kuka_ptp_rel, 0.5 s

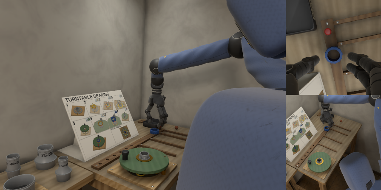R joints 124 15 -129 81 -66 37 -53, 895 -99 82, 0 0 -100, -91 -42 0, 69, tips 0 -46 177, 15 45 178, -15 45 178. Torso joints 490. Base. Camera -158 345 417, 94 -32 -15, -32 -95 4

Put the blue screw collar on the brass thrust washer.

PTP_REL {A1 -2.34, A2 0.05, A3 0.13, A4 0.69, A5 1.06, A6 -2.37, A7 1.16}
GRIP(68.3)
